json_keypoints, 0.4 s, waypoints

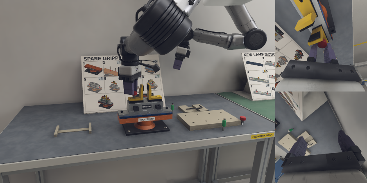R 189 -234 209, 23 0 -97, 0 -100 0, 94. L 362 154 164, 0 0 -100, 19 98 0, 23. Base. Camera 179 923 392, 19 -94 -28, -98 -20 0
{"right": {"points": [161.8, -233.1, 325.7, 189.1, -176.6, 208.6, 188.9, -290.5, 209.0]}, "left": {"points": [362.2, 154.5, 283.8, 366.3, 175.4, 163.7, 357.9, 133.1, 163.8]}, "base": [0.0, 0.0, 0.000]}

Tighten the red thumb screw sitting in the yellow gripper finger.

{"right": {"points": [161.5, -232.8, 325.7, 188.7, -176.2, 208.7, 188.5, -290.2, 209.0]}, "left": {"points": [361.7, 156.0, 283.5, 364.9, 184.7, 163.5, 358.0, 127.0, 163.6]}, "base": [0.2, 0.0, 0.000]}
